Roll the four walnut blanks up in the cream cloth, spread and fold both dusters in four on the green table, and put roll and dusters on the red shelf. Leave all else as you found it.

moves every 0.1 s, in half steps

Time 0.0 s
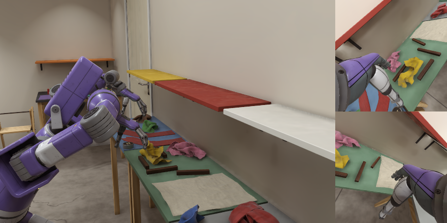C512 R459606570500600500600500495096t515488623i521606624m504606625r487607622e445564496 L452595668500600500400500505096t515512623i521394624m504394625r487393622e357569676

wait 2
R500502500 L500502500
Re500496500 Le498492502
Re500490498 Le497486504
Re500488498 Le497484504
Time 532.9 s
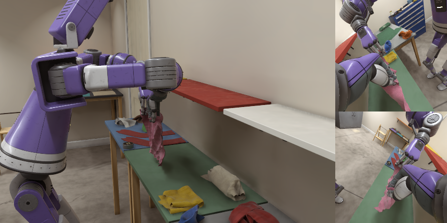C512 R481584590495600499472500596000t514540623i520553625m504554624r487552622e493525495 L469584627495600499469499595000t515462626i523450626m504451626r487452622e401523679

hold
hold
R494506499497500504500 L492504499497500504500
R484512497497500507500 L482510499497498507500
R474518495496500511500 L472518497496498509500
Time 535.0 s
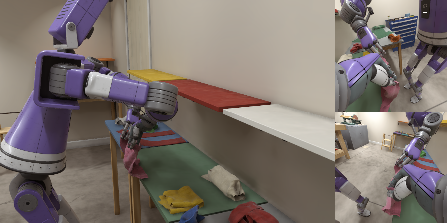C512 R457613586462592487471501596000t514540623i520553625m504554624r487552622e493545500 L445613622461591487468500595000t515462626i523450626m504451626r487452622e400535680

R510538502501500494500 L509538506501500494500
R515538505501500492500 L513538505503500493500e515508497
R521536506504502491500 L519536506504498489500e515506497
R525536507505502487500 L525534509505498487500
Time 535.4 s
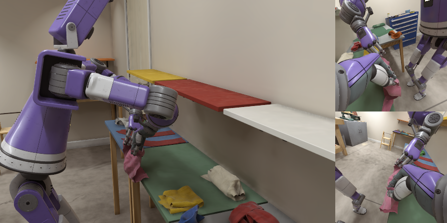C512 R461621587467594489471501596000t514540623i520553625m504554624r487552622e492549501 L448621624467594489468500595000t515462626i523450626m504451626r487452622e403537679

R529534508505500485500 L528532511505500485500
R533530510505500485500 L532530512505500483500
R535528511505502485500 L534530513505498483500
R537528511505502483500 L537528511505498483500
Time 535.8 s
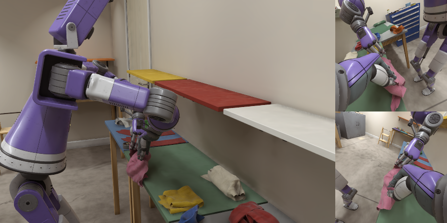C512 R468627589477597493471501596000t514540623i520553625m504554624r487552622e492551503 L455627626477597493468500595000t515462626i523450626m504451626r487452622e406539678

R541526512505500483500 L538524513505500483500
R542522512506500481500e500498512 L540520514505500483500
R544518514506502481500e502494513 L544518514506500481500
R548516515506502481500e502496511 L548516517506498479500
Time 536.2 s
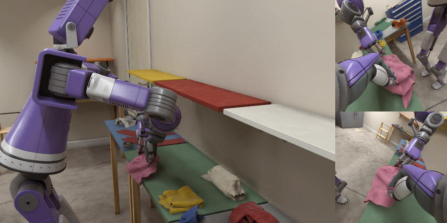C512 R477632592490599496472501596000t514540623i520553625m504554624r487552622e492551505 L465632629490599497469500595000t515462626i523450626m504451626r487452622e409542677

R548516513506500481500e500504510 L548516517506498481500
R550514516508500481500e500502510 L548514517506500481500
R550514516508500481500 L550514516506500481500
R550514516506502481500 L548514517506498481500
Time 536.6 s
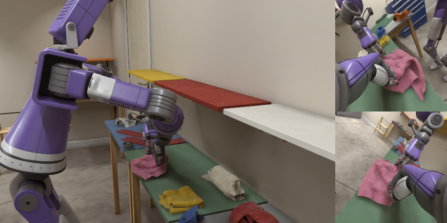C512 R486634595502600501471500596000t514540623i520553625m504554624r487552622e492552507 L474634632501600501469500595000t515462626i523450626m504451626r487452622e412544676

R550512516506502481500 L550512518506498481500
R548512515505500483500 L548512517506500481500e516510491
R548512513505500483500 L548512515505500483500
R550510514505502483500 L548508515505500483500
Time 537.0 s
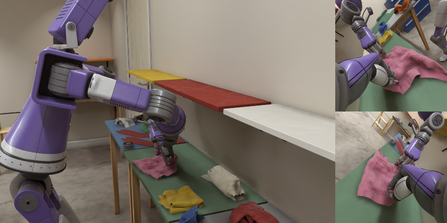C512 R498637599516599505471500596000t514540623i520553625m504554624r487552622e491553510 L486637636516599505469500595000t515462626i523450626m504451626r487452622e415547674

R548510515505502485500 L546510517505498485500
R548508515505500487500 L546508517505498487500
R550506516507500487500 L546506517505500487500
R550508516507500487500 L546506515505500485500
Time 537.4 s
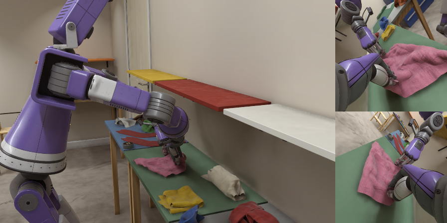C512 R508639603525596509471499596000t514540623i520553625m504554624r487552622e490556513 L496639640525596509469499595000t515462626i523450626m504451626r487452622e419551671

R548508515505502485500 L546506515505500485500
R548508515505502485500 L546508517503498486500e519518485
R548506515505500487500 L546508517503498486500
R548508513505500487500 L546508515505500485500
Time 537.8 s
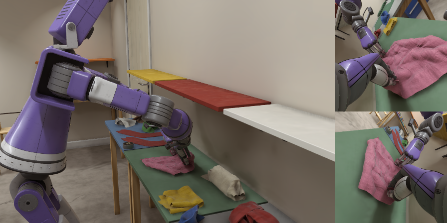C512 R518640606535593512471499596000t514540623i520553625m504554624r487552622e489559517 L506640643535593512468500595000t515462626i523450626m504451626r487452622e422555668

R546506513505502487500 L544506514505500487500
R537506511504502489500 L536506513504500489500
R527504507503500493500 L525504509501500492500
R517502505 L513502507
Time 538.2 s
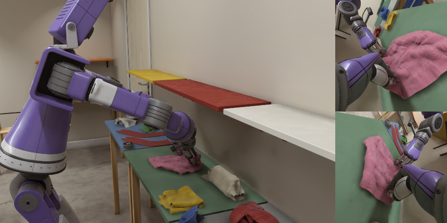C512 R526641609541590514471499596000t514540623i520553625m504554624r487552622e487562520 L513641645541590514469500595000t515462626i523450626m504451626r487452622e426559664

R506502501500500498500 L504500503500498498500
hold
hold
R493494497500502502500e507484497 L492494499
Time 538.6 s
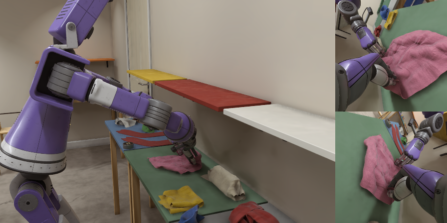C512 R526641609542590514471499596000t514540623i520553625m504554624r487552622e487563521 L513641645541590514468500595000t515462626i523450626m504451626r487452622e426559664

R483488493e512474490 L483488495498500502500
R471482490499500504500e516466483 L471480492497500504500
R460478486499500508500 L461476489497500506500
R458474484499500508500 L458472486497500506500
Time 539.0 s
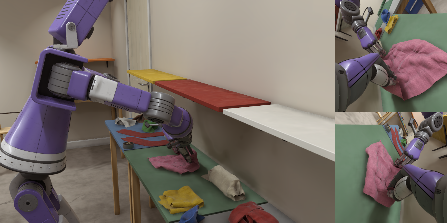C512 R519637606539591513471499596000t514540623i520553625m504554624r487552622e490556518 L507637643539591513468500595000t515462626i523450626m504451626r487452622e422555668

R458472484499500508500 L456472486497500507500e475460526
R456474486497500507500 L456474486497500507500
R458472486497500507500 L458472488497500507500
R460470486497502507500 L458470488497500507500
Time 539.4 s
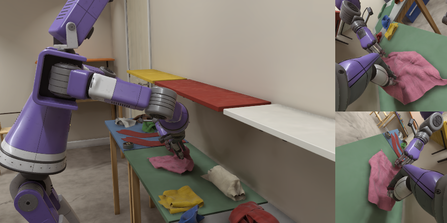C512 R510631603534593511471499596000t514540623i520553625m504554624r487552622e492551512 L498631640534593511468500595000t515462626i523450626m504451626r487452622e417548673

R460468486498502510500 L459466488497500507500
R460468486498500510500 L459466488496500509500
R462466487496500509500 L461464489496500509500
R462462487496500511500e505472485 L461462489496500511500e479464512
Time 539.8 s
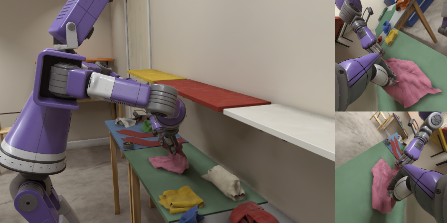C512 R502624601528595509471499596000t514540623i520553625m504554624r487552622e493548507 L489624638528595510469500595000t515462626i523450626m504451626r487452622e411541676

R464460487496500511500e505470487 L461460489496500511500
R463460489496500511500e503472486 L461458489496500511500
R463462489496502511500e503476486 L461460489496500511500
R463460489496500511500 L463458489496500511500
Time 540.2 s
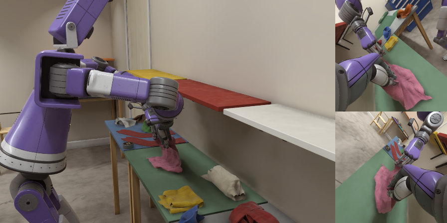C512 R494616598521598506472500596000t514540623i520553625m504554624r487552622e493542504 L481616635520598507469500595000t515462626i523450626m504451626r487452622e407534678

R466460487496500511500 L465458491496500511500
R470456488498500512500 L467456492495500513500
R471454490497500514500 L469454492495498513500
R473454491495500513500 L473452493496498511500
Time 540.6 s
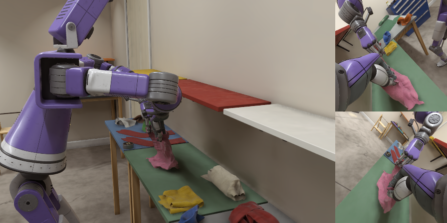C512 R487606596512599504471499596000t514540623i520553625m504554624r487552622e494537501 L474606633512599505468499595000t515462626i523450626m504451626r487452622e401531680

R475452493495502513500 L475450493496500511500
R479452494495502513500 L477450494493500513500
R481448494495500513500e501470494 L481448494493500515500
R481450492495500513500e499470496 L483448495495500513500e492478500
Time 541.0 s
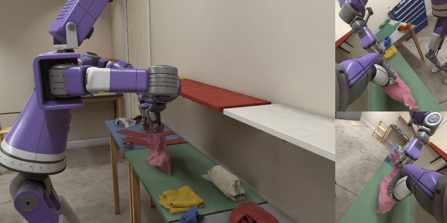C512 R482596594503600501471500596000t514540623i520553625m504554624r487552622e494532499 L469596631503600501469500595000t515462626i523450626m504451626r487452622e398528680

R483448495495500513500 L480448496495500513500
R481448494495500513500 L478448496495500513500
R479454494495502513500 L478452496495498515500
R477460492495502513500 L477456494495498513500
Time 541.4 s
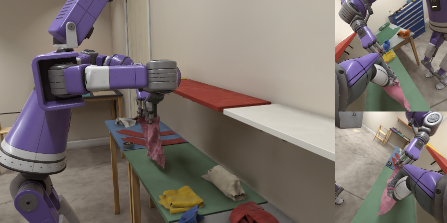C512 R477585593494600498472500596000t514540623i520553625m504554624r487552622e493527499 L465586630493600498468499595000t515462626i523450626m504451626r487452622e396524680

R477466492495500515500 L475466493493500513500
R473476491495500515500 L473474493493500515500
R469482490495502515500 L469480492495500517500
R467490490495502515500 L465488491495500515500
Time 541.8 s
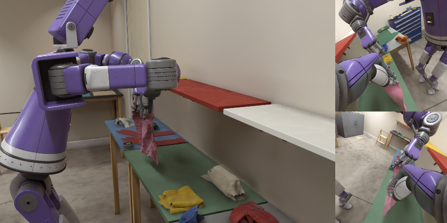C512 R471581591485599495471501596000t514540623i520553625m504554624r487552622e493526498 L459581629484599495469500595000t515462626i523450626m504451626r487452622e394523680

R466494487495500517500e500500498 L463494489495498515500
R463500489495500517500 L463498491495498515500e490498500
R465504489495500515500 L465502491495500515500
R467508490495500513500 L469506492493500513500
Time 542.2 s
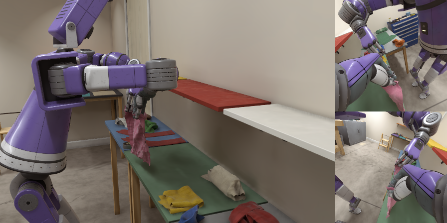C512 R464580589474596491471501596000t514540623i520553625m504554624r487552622e493526497 L451580626474596492469499595000t515462626i523450626m504451626r487452622e392523681

R469514490495502513500 L469512492493498513500
R471514490496502511500 L471512492496498511500
R473516491496500509500 L471514492496500511500
R475518491496500509500 L473516493496500511500
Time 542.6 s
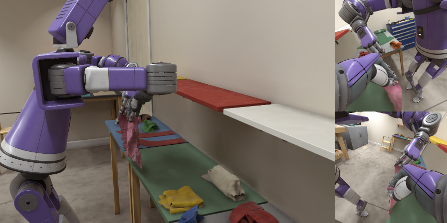C512 R457582587466593488471501596000t514540623i520553625m504554624r487553622e493529497 L445582624466593489469500595000t515462626i523450626m504451626r487452622e390525681

R475520491496502509500 L474518495496500509500
R479516494497502507500 L478516496499498508500
R485512495499500506500 L484512497499498506500
R492506499499500504500t502507498 L492506499
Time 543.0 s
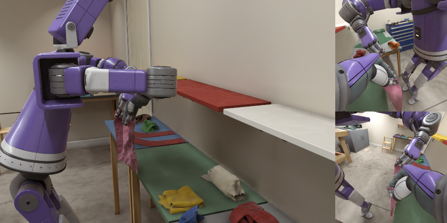C512 R453585585461591486471502596000t514540623i520553625m504554624r487552622e493532497 L440585623460591487468500595000t515462626i523450626m504451626r487452622e389526681

hold
R500502500
hold
hold
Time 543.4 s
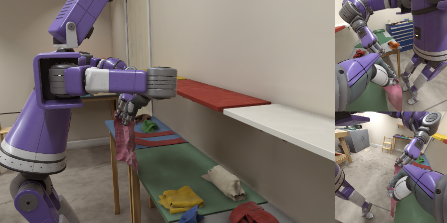C512 R452586585460591486471502596000t514541623i520553625m504554624r487551622e493533497 L440586623460591487468500595000t515462626i523450626m504451626r487452622e388527681

hold
hold
hold
hold
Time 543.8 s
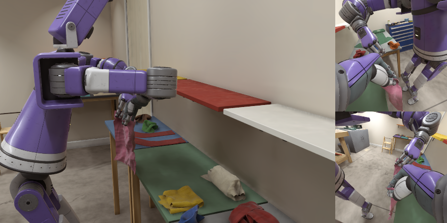C512 R452586585460591486471502596000t514541623i520553625m504554624r487551622e493533497 L440586623460591487468500595000t515462626i523450626m504451626r487452622e388527681

hold
hold
hold
hold
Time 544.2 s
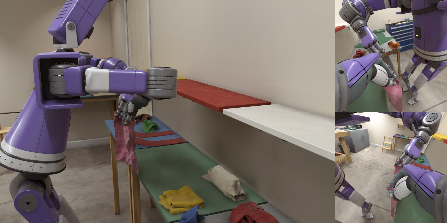C512 R452586585460591486471502596000t514541623i520553625m504554624r487551622e493533497 L440586623460591487468500595000t515462626i523450626m504451626r487452622e389527681

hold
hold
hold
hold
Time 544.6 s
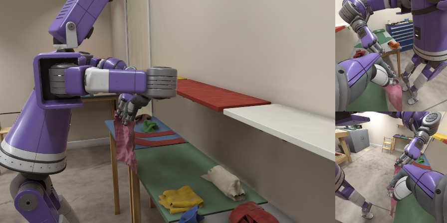C512 R452586585460591486471502596000t514541623i520553625m504554624r487551622e493533497 L440586623460591487468500595000t515462626i523450626m504451626r487452622e389527681

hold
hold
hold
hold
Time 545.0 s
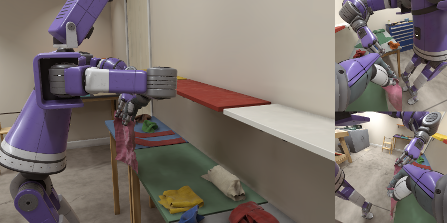C512 R452586585460591486471502596000t514541623i520553625m504554624r487551622e493533497 L440586623460591487468500595000t515462626i523450626m504451626r487452622e389527681

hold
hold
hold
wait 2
R500508500 L500508500
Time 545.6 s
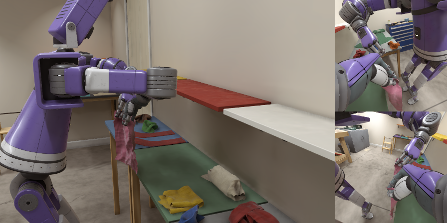C512 R452586585460591486471502596000t514541623i520553625m504554624r487551622e493533497 L440586623460591487468500595000t515462626i523450626m504451626r487452622e389527681

R502518500 L500518500
R502530500 L502528502
R502538500500500498500e502514502 L504536503500500498500
R504542501e502514502 L504542503e512504500
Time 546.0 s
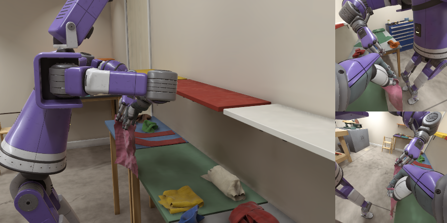C512 R453591585461591486471502596000t514541623i520553625m504554624r487551622e493535498 L440591623460591487468500595000t515462626i523450626m504451626r487452622e390528681

R504540501e500516502 L504540503
R504540501 L504540501500500498500
R504540501500502498500 L504540501
R504542499 L504542503500498498500
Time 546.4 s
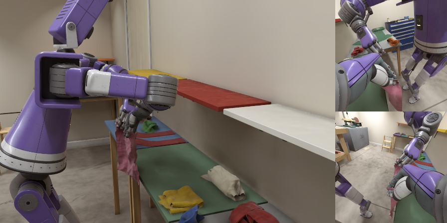C512 R453600585461591487471502596000t514541623i520553625m504554624r487551622e493540499 L441600623461591487469500595000t515462626i523450626m504451626r487452622e393529681

R506540501501500496500 L504540503501498496500
R506540501 L506540503
R508540501502500498500 L507540503
R508540501502500498500 L507538503501500496500
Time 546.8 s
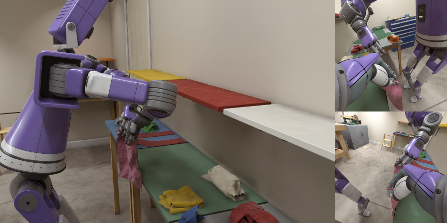C512 R455609586462592487471501596000t514541623i520553625m504554624r487550621e492545499 L442609624462592487468500595000t515462626i523450626m504451626r487452622e396532680

R509538504501500496500e499514508 L509538504
R511536504501502494500e500510510 L511536504503500496500
R515536505e499514508 L513536507503500496500
R517536505501500494500 L517534507501500494500e509520498
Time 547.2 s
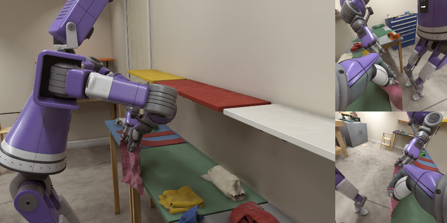C512 R457617587465593488471502596000t514541623i520553625m504554624r487550621e492548501 L444617625464593489469499595000t515462626i523450626m504451626r487452622e400535680

R519530506503500494500 L519530506501498492500
R521528506503500493500 L521530508501498492500
R525528507501500492500 L525528509503500493500
R527528509501500492500 L529528510503500493500
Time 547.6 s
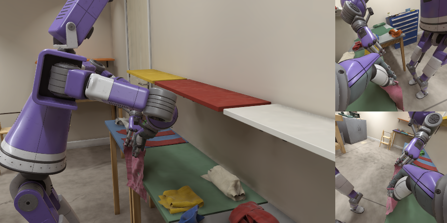C512 R462623588470595489471501596000t514541623i520553625m504554624r487550621e491551502 L449623626469595490468500595000t515462626i523450626m504451626r487452622e403539679

R531526510504502491500 L528526511504500491500
R531524510504502491500 L528524511502500490500
R531524510504500491500 L532522512502500490500
R533522510504500491500 L534522513504500491500
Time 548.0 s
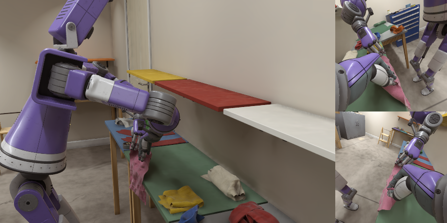C512 R468629590476597492471501596000t514541623i520553625m504554624r487550621e491554504 L456629629475597492469500595000t515462626i523450626m504451626r487452622e407541678

R537520511502500490500 L536522513504500491500e522506492
R541520512502500490500 L539520511504500491500
R540518514504500491500 L540516514504498489500
R542516514504502489500e499504514 L540516516504498489500
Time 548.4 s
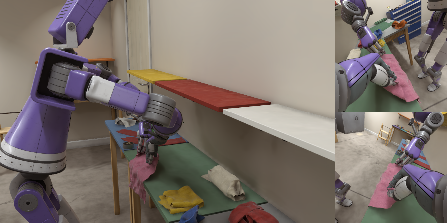C512 R477633593482598494471501596000t514541623i520553625m504554624r487550621e490556507 L464633632482598494469500595000t515462626i523450626m504451626r487452622e411544676

R544514514504502489500e501502514 L544514516502500488500
R546514515504500489500e499506514 L544514514502500488500
R544516514504500489500e497510514 L544514514504500489500
R544512512504500489500e497508514 L544512516504500489500
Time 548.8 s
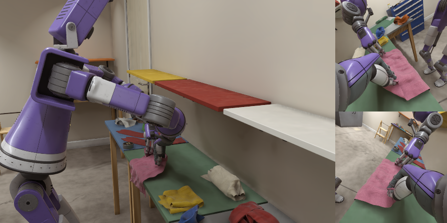C512 R486636597490599497471500596000t514541623i520553625m504554624r487550621e490557510 L473636635490599497469500595000t515462626i523450626m504451626r487452622e415546674

R542514512502500490500 L542514516504500491500
R542512514502502490500 L542512514504498491500
R542510514504502491500 L542510514504498489500
R542508514504500491500 L542508514502500488500
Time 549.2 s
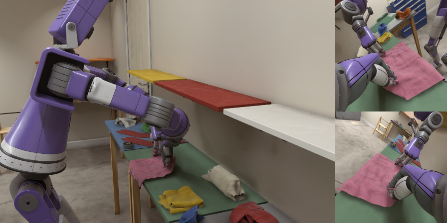C512 R496639600497600499472500596000t514541623i520553625m504554624r487550621e489560513 L483639638497600499468500595000t515462626i523450626m504451626r487452622e420550671

R542508512504500491500 L540508514502500490500
R542508512504500489500 L540508516504500491500e523508484
R542508514504500489500 L542506514504500491500e523506484
R542506514502502490500 L542506514504498491500e521510484
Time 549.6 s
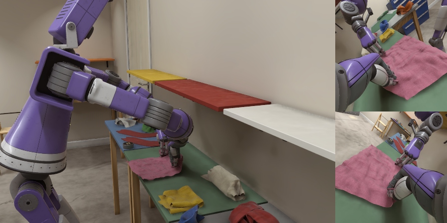C512 R505640603504600502471500596000t514541623i520553625m504554624r487550621e488562517 L492640641504600501469500595000t515462626i523450626m504451626r487452622e425552667

R540508514501502492500 L540508516504498491500e519516483
R542504514504500491500 L542506516502500490500e522514480
R541508512504500491500 L538508513502500490500
R535506509503500493500 L535506511503500493500
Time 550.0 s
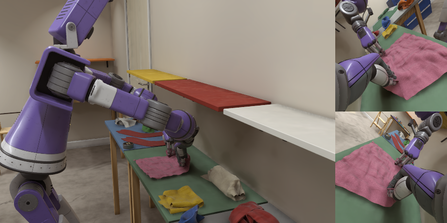C512 R514642606510599503471500596000t514541623i520553625m504554624r487550621e487564523 L500642644510599503469500595000t515462626i523450626m504451626r487452622e429555663

R523504506501500494500 L525502509503500494500
R511502504501502496500 L511502504
L504500503500498498500
hold
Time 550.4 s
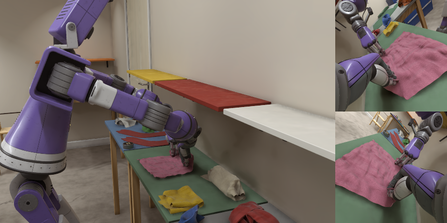C512 R517642607513599504472500596000t514541623i520553625m504554624r487550621e486565525 L504642646513599505469500595000t515462626i523450626m504451626r487452622e431556661

hold
hold
Li497509496m500504498
R502500498t502501499i500500499m500503500r500504500 Lt501491496i498502499m500498499r500495500
Rt502490501i501510501m500511501r500514501 Lt501505498i499489500m500490499r500487501
